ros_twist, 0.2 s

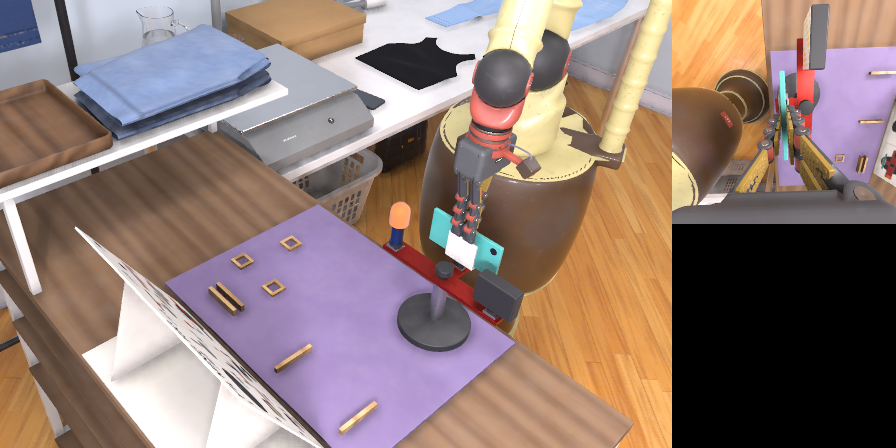R 425 0 1035, 0 -1 -100, 93 -37 1, 7. Camera 1341 134 1741, -72 -30 -62, -42 91 5

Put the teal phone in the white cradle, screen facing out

twist: {linear: {x: 0.000, y: 0.000, z: 0.000}, angular: {x: 0.00, y: 0.00, z: 0.00}}
gripper: {position: 0.026}
